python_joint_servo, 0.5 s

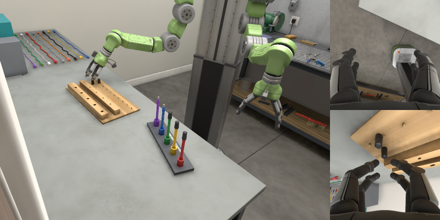R joints 42 -8 18 90 155 78 74, 436 -537 69, 39 -42 -82, 74 67 0, 25, tips 18 -20 146, 18 21 146, -18 20 146, -18 -21 146. L joints 26 -15 71 56 122 145 -174, 451 376 179, 0 0 -100, 0 -100 0, 126, tips 18 74 147, 18 -74 147, -18 -74 147, -18 74 147. Torso joints 846. Base. Camera 1311 424 670, -74 -39 -54, -51 86 8
right.servo_j([0.737, -0.142, 0.316, 1.578, 2.703, 1.354, 1.289])
right.gripper.move(0.025)
right.move_thumb(0.018, -0.020, 0.146)
right.move_index(0.018, 0.021, 0.146)
right.move_middle(-0.018, 0.020, 0.146)
right.move_ring(-0.018, -0.021, 0.146)
left.servo_j([0.448, -0.271, 1.231, 0.985, 2.129, 2.535, -3.031])
left.gripper.move(0.126)
left.move_thumb(0.018, 0.074, 0.147)
left.move_index(0.018, -0.074, 0.147)
left.move_middle(-0.018, -0.074, 0.147)
left.move_ring(-0.018, 0.074, 0.147)
torso.move(0.846)
base.move(0.000, 0.000, 0.000)

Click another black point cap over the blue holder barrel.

right.servo_j([0.736, -0.130, 0.286, 1.544, 2.724, 1.290, 1.315])
right.gripper.move(0.022)
right.move_thumb(0.018, -0.018, 0.146)
right.move_index(0.018, 0.019, 0.146)
right.move_middle(-0.018, 0.018, 0.146)
right.move_ring(-0.018, -0.019, 0.146)
